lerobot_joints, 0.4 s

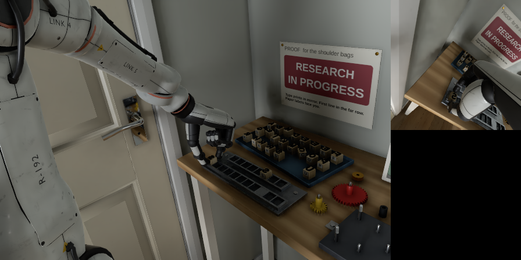R joints -5 2 124 -52 37 60, 578 -18 36, -4 2 -100, 83 -55 -4, 17, tips 21 40 176, 22 93 178, 10 63 92, -15 60 81, -32 59 74. Torso joints 421. Camera -93 -308 494, 80 39 -45, 36 -92 -15
{"j1.pos": -4.7, "j2.pos": 1.9, "j3.pos": 124.4, "j4.pos": -51.6, "j5.pos": 37.4, "j6.pos": 60.4, "grip.pos": 12, "thumb_x.pos": 21.0, "thumb_y.pos": 39.8, "thumb_z.pos": 176.1, "index_x.pos": 21.8, "index_y.pos": 92.7, "index_z.pos": 177.7, "middle_x.pos": 9.7, "middle_y.pos": 63.1, "middle_z.pos": 91.5, "ring_x.pos": -14.6, "ring_y.pos": 59.7, "ring_z.pos": 81.1, "little_x.pos": -31.6, "little_y.pos": 58.6, "little_z.pos": 73.6, "t1.pos": 421.2}

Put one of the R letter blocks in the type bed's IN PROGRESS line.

{"j1.pos": -4.7, "j2.pos": -0.1, "j3.pos": 122.6, "j4.pos": -48.8, "j5.pos": 40.8, "j6.pos": 54.9, "grip.pos": 18, "thumb_x.pos": 21.0, "thumb_y.pos": 34.7, "thumb_z.pos": 176.1, "index_x.pos": 20.8, "index_y.pos": 97.7, "index_z.pos": 177.7, "middle_x.pos": 8.6, "middle_y.pos": 63.1, "middle_z.pos": 102.2, "ring_x.pos": -14.8, "ring_y.pos": 58.3, "ring_z.pos": 90.6, "little_x.pos": -30.2, "little_y.pos": 55.4, "little_z.pos": 79.7, "t1.pos": 421.2}
